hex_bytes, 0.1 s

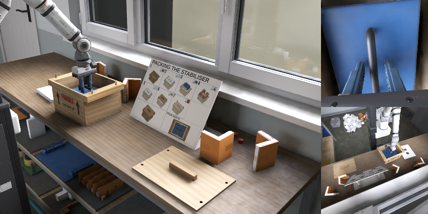R -360 636 1515, 0 100 0, -67 0 -74, 32. Base. Camera 758, 0 44 90, 100 -1 0

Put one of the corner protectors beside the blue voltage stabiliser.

7FA805775800800800B64800800800
